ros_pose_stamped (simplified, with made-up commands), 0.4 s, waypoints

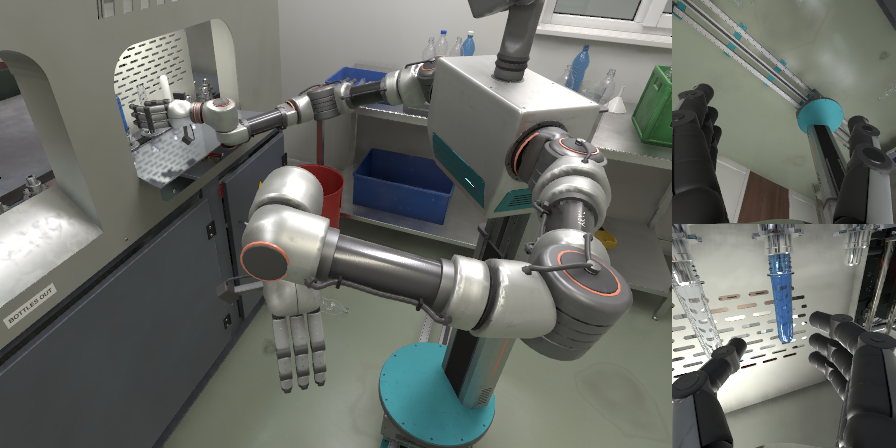R 875 -465 1228, 95 -31 -1, 31 95 0, 63, tips 0 -48 145, 23 33 147, 0 33 147, -23 33 147. L 593 395 1195, 0 0 -100, 0 -100 0, 126, tips 0 76 145, 23 -74 147, 0 -74 147, -23 -74 147. Base. Camera 653 811 1712, -22 -77 -59, -97 25 3
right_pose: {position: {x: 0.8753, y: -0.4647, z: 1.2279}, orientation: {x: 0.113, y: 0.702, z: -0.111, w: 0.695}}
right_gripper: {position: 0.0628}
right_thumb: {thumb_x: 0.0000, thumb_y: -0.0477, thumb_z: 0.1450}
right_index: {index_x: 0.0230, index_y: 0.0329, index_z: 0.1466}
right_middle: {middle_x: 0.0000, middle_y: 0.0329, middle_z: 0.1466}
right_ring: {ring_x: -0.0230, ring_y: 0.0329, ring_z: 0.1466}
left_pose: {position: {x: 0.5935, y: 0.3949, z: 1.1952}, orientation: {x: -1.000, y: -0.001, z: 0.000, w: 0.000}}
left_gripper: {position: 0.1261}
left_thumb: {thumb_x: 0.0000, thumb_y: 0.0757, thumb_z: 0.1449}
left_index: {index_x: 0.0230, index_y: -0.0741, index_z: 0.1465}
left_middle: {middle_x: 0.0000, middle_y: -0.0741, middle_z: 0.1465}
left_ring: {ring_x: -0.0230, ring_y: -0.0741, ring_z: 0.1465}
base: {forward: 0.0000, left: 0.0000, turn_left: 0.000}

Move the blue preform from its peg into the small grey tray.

right_pose: {position: {x: 0.9176, y: -0.4778, z: 1.2263}, orientation: {x: 0.113, y: 0.699, z: -0.112, w: 0.698}}
right_gripper: {position: 0.0417}
right_thumb: {thumb_x: 0.0000, thumb_y: -0.0300, thumb_z: 0.1452}
right_index: {index_x: 0.0230, index_y: 0.0279, index_z: 0.1466}
right_middle: {middle_x: 0.0000, middle_y: 0.0279, middle_z: 0.1466}
right_ring: {ring_x: -0.0230, ring_y: 0.0279, ring_z: 0.1466}
left_pose: {position: {x: 0.5930, y: 0.3951, z: 1.1953}, orientation: {x: -1.000, y: -0.001, z: 0.000, w: 0.000}}
base: {forward: -0.0001, left: -0.0002, turn_left: 0.000}
